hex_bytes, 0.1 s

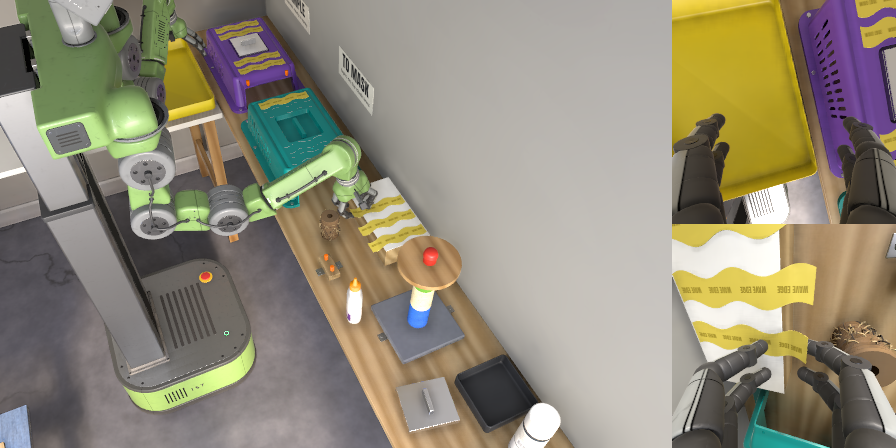R 58 1175 1068, 18 96 23, -88 26 -40, 33, tips 18 -25 147, 18 24 147, -18 23 147, -18 -24 147. L -517 1096 1685, 3 96 27, 98 -8 16, 126, tips 18 74 147, 18 -74 147, -18 -74 147, -18 74 147. Base. Camera 1256, 0 76 65, 100 0 0

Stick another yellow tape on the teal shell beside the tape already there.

7F88117F5800800800CE88008158008007ED8008007ED800800813800800800800800800800000800800800800800800800800800800800800800800800
